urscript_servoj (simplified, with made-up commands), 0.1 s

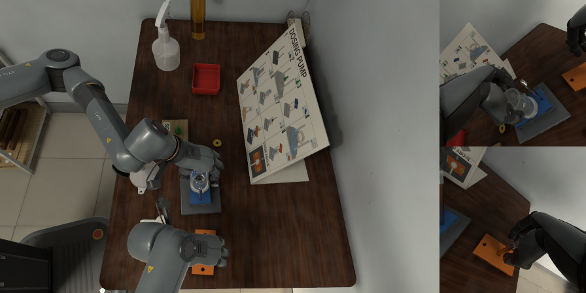R joints 72 61 -71 103 -128 77 -100, 583 -135 85, 0 -1 -100, 95 -31 0, 32, tips 17 22 123, 26 71 125, 6 71 125, -15 71 121. L joints 58 46 -58 110 42 -78 61, 612 50 127, -1 2 -100, -98 18 1, 53, tips 17 -13 123, 27 -83 125, 6 -82 125, -16 -82 121. Torso joints 546. Camera 555 -217 844, 17 42 -89, 96 -27 5
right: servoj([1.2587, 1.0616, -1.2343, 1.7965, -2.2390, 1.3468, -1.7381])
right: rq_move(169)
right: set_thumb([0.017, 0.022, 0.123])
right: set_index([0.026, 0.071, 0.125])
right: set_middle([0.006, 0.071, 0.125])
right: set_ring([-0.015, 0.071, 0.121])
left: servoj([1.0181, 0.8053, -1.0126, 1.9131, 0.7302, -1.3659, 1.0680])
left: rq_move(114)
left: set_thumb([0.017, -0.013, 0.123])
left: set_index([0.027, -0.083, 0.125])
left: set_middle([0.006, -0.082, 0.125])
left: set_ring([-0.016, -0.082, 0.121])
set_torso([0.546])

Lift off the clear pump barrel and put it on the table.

right: servoj([1.2580, 1.0605, -1.2350, 1.7953, -2.2399, 1.3459, -1.7379])
right: rq_move(170)
right: set_thumb([0.017, 0.023, 0.123])
right: set_index([0.025, 0.071, 0.124])
left: servoj([1.0216, 0.8116, -1.0294, 1.9106, 0.7288, -1.3510, 1.0768])
left: rq_move(175)
left: set_thumb([0.017, -0.023, 0.123])
left: set_index([0.026, -0.072, 0.125])
left: set_middle([0.006, -0.071, 0.125])
left: set_ring([-0.015, -0.070, 0.121])
